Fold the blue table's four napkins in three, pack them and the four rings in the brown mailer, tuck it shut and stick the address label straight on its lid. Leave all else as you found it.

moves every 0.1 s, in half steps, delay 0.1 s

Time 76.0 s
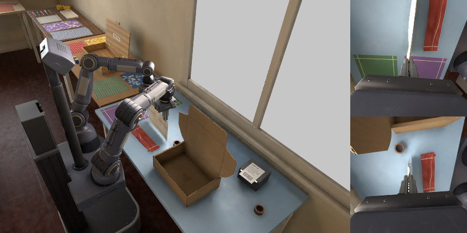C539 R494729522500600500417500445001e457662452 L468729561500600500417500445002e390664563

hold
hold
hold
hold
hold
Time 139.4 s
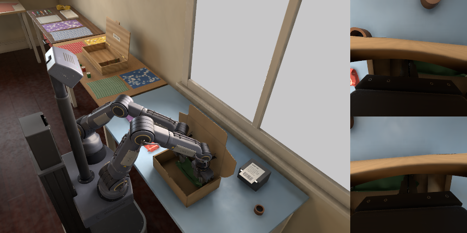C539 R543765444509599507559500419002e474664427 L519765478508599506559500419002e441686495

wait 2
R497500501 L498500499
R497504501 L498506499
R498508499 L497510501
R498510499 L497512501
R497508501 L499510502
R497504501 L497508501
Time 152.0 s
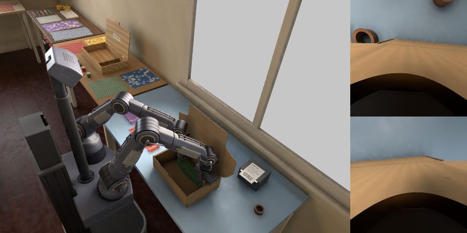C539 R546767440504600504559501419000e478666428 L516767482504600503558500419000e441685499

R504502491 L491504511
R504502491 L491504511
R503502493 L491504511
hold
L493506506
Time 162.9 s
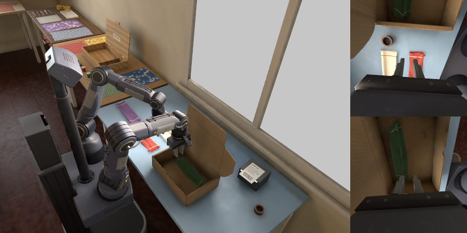C539 R511740468505600503418506443023e456659413 L486740505505600503418506443023e411663529

R443502584510502487500 L440504586510502487500
R448502578510502487500 L444504581510502487500
R449502574510502487500 L449504576510502487500
R454502568510502487500 L455506570510502487500
R462508564511500485500 L461512566511500485500
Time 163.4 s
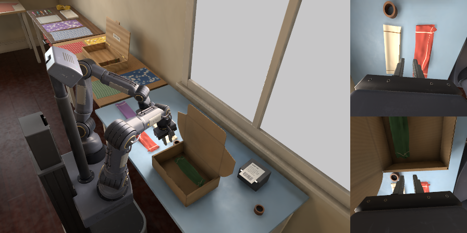C539 R498741489517598511419520446023e456659416 L471742527517598511419521446023e389659536

R467516562511500483500 L467518564511500483500
R475530565513500479500 L476528568512500481500
R483542567516500478500 L484538569515500480500
R489550567516500478500 L488544569516500478500
R492550562515500480500 L493544562516500478500
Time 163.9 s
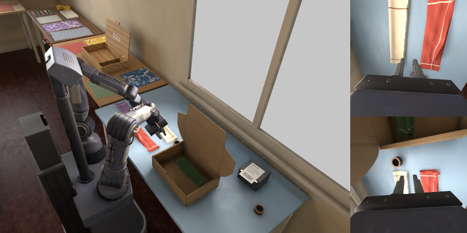C539 R490748508534591522424541450023e455657429 L464749546533592523424540449023e374659538

R492542549511500483500e479498571 L496536550512500481500
R494532534510500487500 L496528535508500486500
R497516518 L497514518
hold
hold
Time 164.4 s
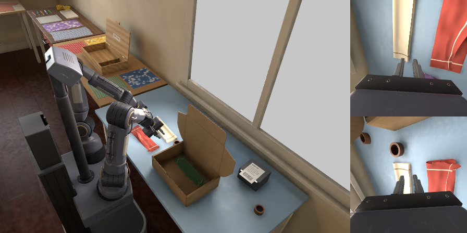C539 R488756518544585529429552453023e451657441 L463757556544585529429553453023e375659539

hold
hold
hold
R502500496 L501498498
R502500496501500498500 L502500496
hold
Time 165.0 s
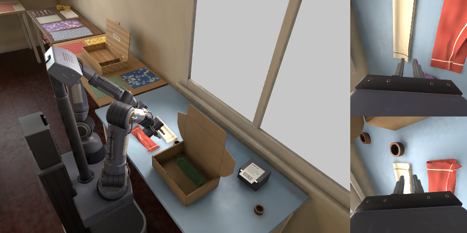C539 R489757518544585529429553453023e451657441 L463757556544585529429553453023e375659539

hold
hold
R504504502499500502500 L502502501
R507508503498500504500 L507508505498500504500
R512512507496500505500 L511514509498500506500
R513514510495500507500 L515516511495500507500
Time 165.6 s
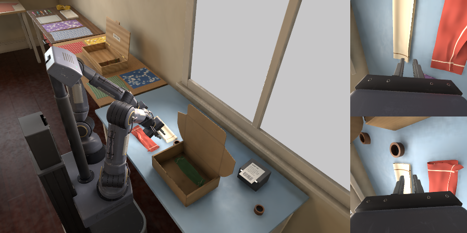C539 R490757518543585529429552453023e452657442 L464757557543585529429552453023e377659539

R513518510495500507500 L515516511495500507500
R514518508497500507500 L514516508495500507500
R510516506497500507500 L511516505498500506500
R508516506498500506500 L508516506498500506500
R507516505496500505500 L507516505496500505500
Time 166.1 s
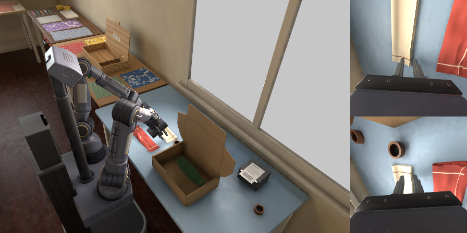C539 R493762521538589525426546451023e456659448 L467762559538589526426546451023e385660541

R507516503496500505500 L507516505496500505500
R506514502498500506500 L506514502496500505500
R504512502 L504510502498500504500
R500506500499500502500
hold
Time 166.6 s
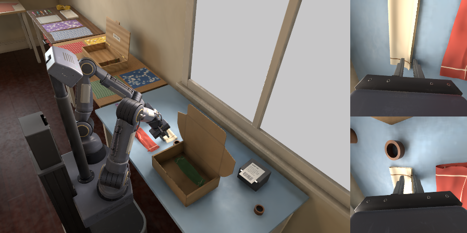C539 R495766522534591523424541450023e459661452 L469766561534591523424541449023e390662543

L498500499500500500500
hold
R500500500500500500493 L498500499500500500493
R500502500499500502500 L500502500499500502500
R500504500498500504500 L500504500498500504500
R500504500498500504500 L500506500498500506500
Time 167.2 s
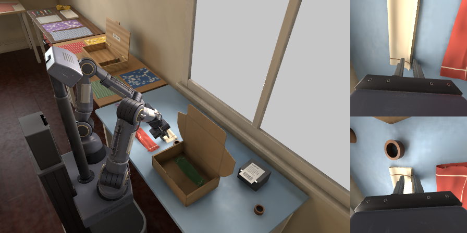C539 R495766522533592522424540450023e459661452 L469766561534591522424540449023e390662543

R500504500497500503494 L502506501498500504493
hold
R500502500499500502497 L501502498500500500497
hold
R501500498500500500497 L501500498500500500497
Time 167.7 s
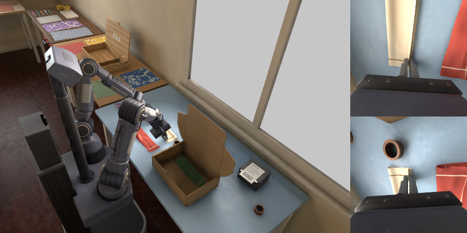C539 R495767522531593520422537449002e461662453 L469767561531593521423537449005e392662544

hold
hold
hold
R500486500499500502500 L502486501499500502500
R502470501498500506504 L504470502497500503504
R504454502497500507500 L504454502495500507500
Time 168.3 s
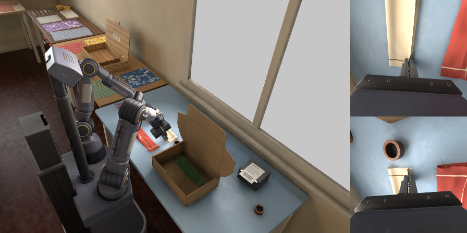C539 R496767522531593520422537449001e461662453 L470767561530593521422537449002e391662544

R506446502494500508500 L504446502494500508500
R504444502494500508500 L504442502494500508500
R502440501494500508500 L502440501494500508500
R498438499495500507500 L499438497495500507500
R494434498496500505500 L497434497498500506500
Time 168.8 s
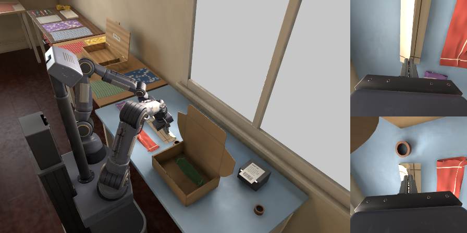C539 R497754523524596516420529447001e463661447 L471754562524596516420529447002e387662545

R493430495498500506500 L493430495498500506500
R490428492498500506500 L490430494498500506500
R489428491 L488428493497500503500
R484430491497500503500 L485430489497500503500
R483436489496500505500 L484436487498500506500
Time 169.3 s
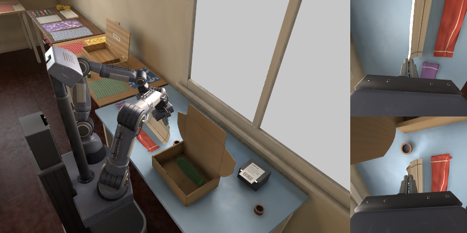C539 R495736522520597514419524446001e461659441 L469736561520597513419524447002e382661543

R484444487496500505500 L484444487497500507500
R482450481496500505500 L482450481495498507500
R479452474495498507500 L477452473495498507500
R474454463494498508500 L473454461495498507500
R473456456494498510500 L470456453494498508500
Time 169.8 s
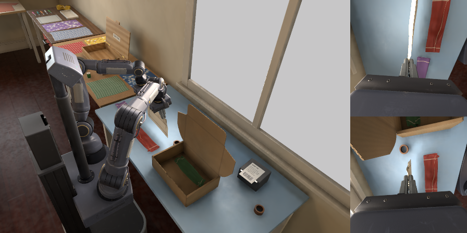C539 R490721518515598510418518445001e460658437 L464722556515598510418518445002e378660541

R472458449494498510500 L468458447494498510500
R470462446494498510500 L467460445493498512500
R470464446494498510500 L469464444494498510500
R472466447492498510500 L469466444494498510500
R475470451492498508500 L472470449494498508500
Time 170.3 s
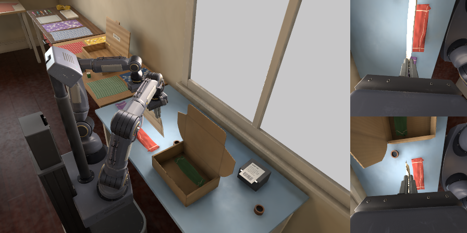C539 R484711505506600505418508443001e458658427 L457711543507600505418508443002e375659539

R477474456494498508500 L474474454494498508500
R481480464495498507500 L479480463495498507500
R487484475 L485484474
R492492488497500501500 L491492485
R496496494499500502500 L494496493499500502500
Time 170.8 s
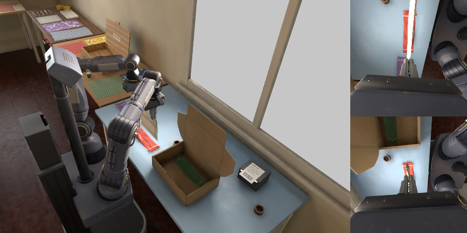C539 R479705495501600500419501441001e456658421 L451705533501600501419501441002e374659538

L498500499
hold
hold
hold
hold
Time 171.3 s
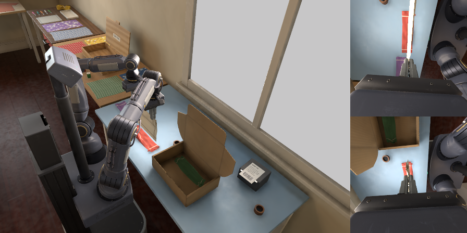C539 R479705495500600500419500441001e456658421 L451705532500600500419500441002e374659538

R496500500
hold
hold
hold
hold
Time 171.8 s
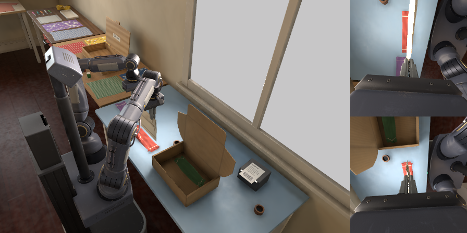C539 R478705495500600500419500442001e456658421 L451705532500600500419500441002e374659538

hold
hold
hold
hold
hold
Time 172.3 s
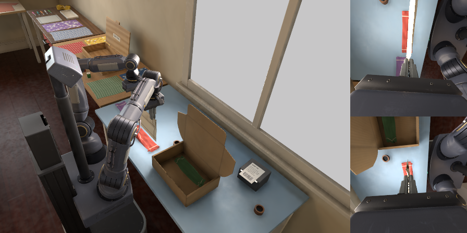C539 R478705495500600500419500441001e456658421 L451705532500600500419500441002e374659538

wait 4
B500498500
B500491500
R499498497 B500480500
B500467500
B500456500
B500447500
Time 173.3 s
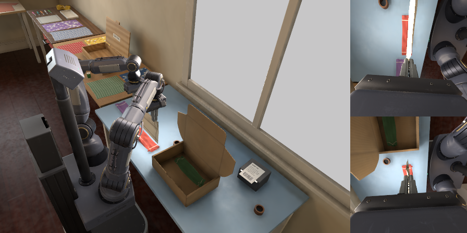C539 R482705489500600500419500441001e461658415 L455705527500600500419500441002e378659532

B500441500
B500436500
B500431500
B500431500
B500431500
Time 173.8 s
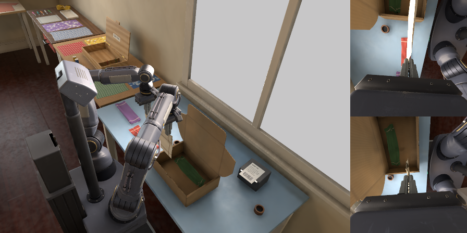C539 R501705464500600500419500442001e479658390 L473705501500600500419500441002e397659507

B500435500
B500439500
B500448500
B500457500
B500466500
